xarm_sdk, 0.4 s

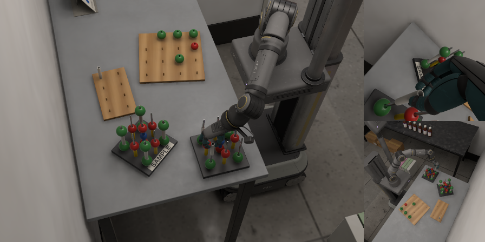R 411 384 168, -3 -1 -100, 98 -18 -2, 13, tips 15 26 105, 18 51 105, 3 51 105. Base. Camera 718 1083 1484, -15 -52 -84, -96 27 1
arm.set_servo_cartesian([411.2, 384.2, 168.3, -178.6, 1.1, 79.7])
arm.set_gripper_position(133)
arm.move_thumb(14.7, 26.0, 104.9)
arm.move_index(17.8, 51.0, 105.0)
arm.move_middle(3.3, 51.4, 104.9)
base.move(0.0, 0.0, 0.0)

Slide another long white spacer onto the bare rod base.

arm.set_servo_cartesian([454.7, 309.6, 216.6, -178.7, 1.1, 79.7])
arm.set_gripper_position(139)
arm.move_thumb(14.7, 26.0, 103.9)
arm.move_index(17.9, 51.7, 105.0)
arm.move_middle(3.3, 52.8, 104.9)
base.move(0.0, 0.2, 0.0)
